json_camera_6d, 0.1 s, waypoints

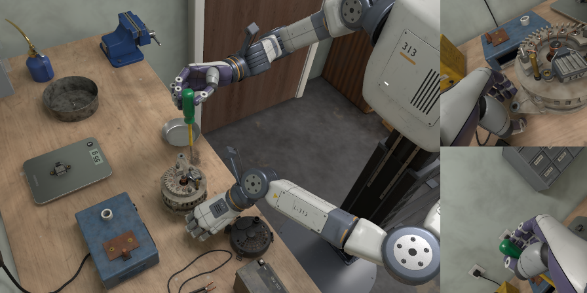R -64 -101 784, -24 76 -60, -96 -27 5, 19, tips 16 33 123, 21 68 125, 4 66 124, -13 65 123, -28 64 109. L -44 189 963, -20 42 88, 86 -36 37, 44, tips 15 -17 124, 21 -76 125, 4 -76 125, -12 -76 122, -28 -79 109. Base. Camera 914, 6 -64 -77
{"right": {"position": [-0.064, -0.101, 0.784], "rotation": [0.118, -0.587, -0.801, -0.963, -0.265, 0.053], "gripper": 0.019, "thumb": [0.016, 0.033, 0.123], "index": [0.021, 0.068, 0.125], "middle": [0.004, 0.066, 0.124], "ring": [-0.013, 0.065, 0.123], "little": [-0.028, 0.064, 0.109]}, "left": {"position": [-0.044, 0.189, 0.963], "rotation": [-0.477, -0.830, 0.289, 0.856, -0.363, 0.369], "gripper": 0.044, "thumb": [0.015, -0.017, 0.124], "index": [0.021, -0.076, 0.125], "middle": [0.004, -0.076, 0.125], "ring": [-0.012, -0.076, 0.122], "little": [-0.028, -0.079, 0.109]}, "base": [0.000, 0.000, 0.000]}

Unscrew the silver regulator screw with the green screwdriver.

{"right": {"position": [-0.064, -0.101, 0.780], "rotation": [0.103, -0.584, -0.805, -0.837, -0.489, 0.247], "gripper": 0.005, "thumb": [0.017, 0.057, 0.113], "index": [0.021, 0.053, 0.121], "middle": [0.005, 0.055, 0.120], "ring": [-0.013, 0.062, 0.122], "little": [-0.028, 0.064, 0.109]}, "left": {"position": [-0.044, 0.189, 0.962], "rotation": [-0.474, -0.828, 0.298, 0.858, -0.358, 0.368], "gripper": 0.044, "thumb": [0.015, -0.017, 0.124], "index": [0.021, -0.076, 0.126], "middle": [0.004, -0.077, 0.125], "ring": [-0.012, -0.077, 0.122], "little": [-0.028, -0.078, 0.109]}, "base": [0.000, 0.000, 0.000]}
